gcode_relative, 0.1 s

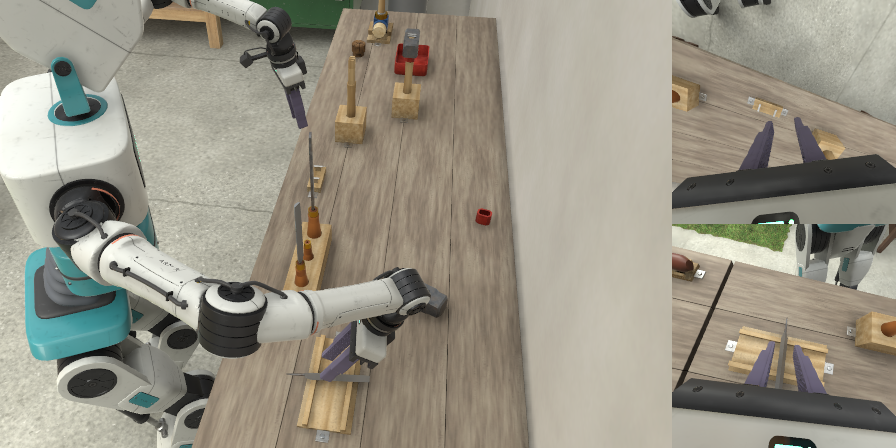R 385 -417 840, -45 21 -87, 42 91 0, 35. L 544 219 957, 18 0 -98, 1 100 0, 39. Base. Camera 175 -1013 1813, 26 68 -69, 93 -36 0

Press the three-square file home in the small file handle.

T1 G91 G1 X1.8 Y-1.6 Z-9.0 A0.1 B0.1 C0.5 S34.6
